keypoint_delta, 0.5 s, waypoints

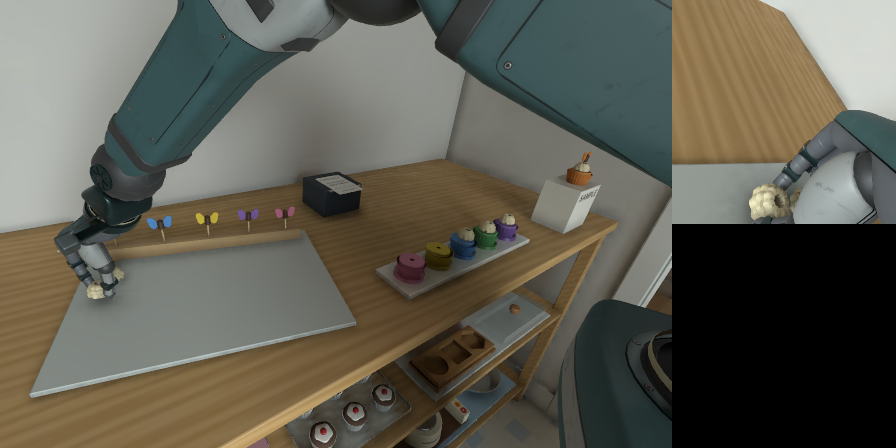R -346 355 419, 0 100 0, -91 0 40, 16, tips 15 24 125, 15 66 125, 7 44 69. Base. Camera 1213, 3 47 88, 100 -7 0

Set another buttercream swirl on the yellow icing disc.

R572445520488499504516500495t500507499i501494499m500501496 B500500500
